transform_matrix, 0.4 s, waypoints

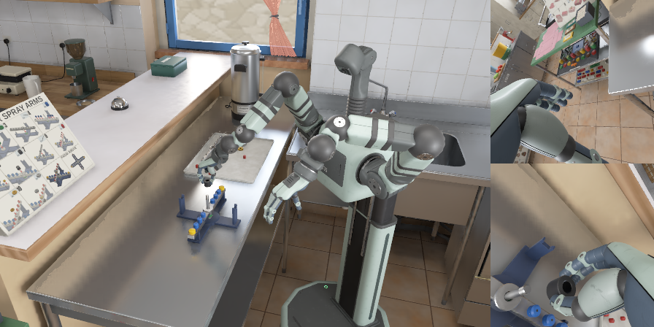R 523 -248 171, -1 0 -100, 61 -79 0, 20, tips 13 22 104, 20 54 106, 5 56 105, -9 36 47. L 494 269 354, 0 0 -100, -100 0 0, 81, tips 13 10 103, 18 -89 104, 3 -89 105, -11 -90 102. Base. Camera 975 1039 1005, -38 -79 -49, -90 43 0
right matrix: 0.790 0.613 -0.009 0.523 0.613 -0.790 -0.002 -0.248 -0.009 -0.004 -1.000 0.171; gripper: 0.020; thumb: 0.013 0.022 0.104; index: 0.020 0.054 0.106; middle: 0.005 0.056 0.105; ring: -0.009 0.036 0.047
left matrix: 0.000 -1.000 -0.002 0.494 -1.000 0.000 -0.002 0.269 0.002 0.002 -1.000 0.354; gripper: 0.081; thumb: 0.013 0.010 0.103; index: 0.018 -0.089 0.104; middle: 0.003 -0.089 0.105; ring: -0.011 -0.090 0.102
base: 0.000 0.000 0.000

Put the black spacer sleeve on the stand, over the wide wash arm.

right matrix: 0.789 0.614 -0.009 0.531 0.614 -0.789 -0.002 -0.234 -0.008 -0.004 -1.000 0.165; gripper: 0.006; thumb: 0.014 0.037 0.100; index: 0.019 0.045 0.104; middle: 0.005 0.050 0.103
left matrix: 0.000 -1.000 -0.001 0.494 -1.000 0.000 -0.001 0.269 0.001 0.001 -1.000 0.354
